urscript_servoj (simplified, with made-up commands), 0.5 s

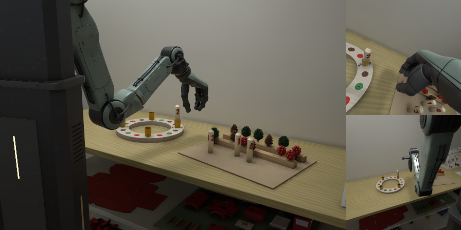R joints 30 12 114 -4 -87 6, 562 -269 157, 4 -2 -100, 80 -60 4, 33, tips 19 30 148, 30 82 150, 9 82 150, -13 48 79. Torso joints 647. Base. Camera -813 -559 506, 93 26 -26, 27 -96 1
servoj([0.5164, 0.2067, 1.9942, -0.0728, -1.5203, 0.1058])
rq_move(183)
set_thumb([0.019, 0.030, 0.148])
set_index([0.030, 0.082, 0.150])
set_middle([0.009, 0.082, 0.150])
set_ring([-0.013, 0.048, 0.079])
set_torso([0.647])
set_base([0.000, 0.000, 0.0000])

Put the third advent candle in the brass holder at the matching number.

servoj([0.7633, 0.1314, 2.0595, 0.0228, -1.5096, -0.0236])
set_thumb([0.020, 0.030, 0.148])
set_ring([-0.013, 0.048, 0.080])
set_base([0.000, 0.000, -0.0002])
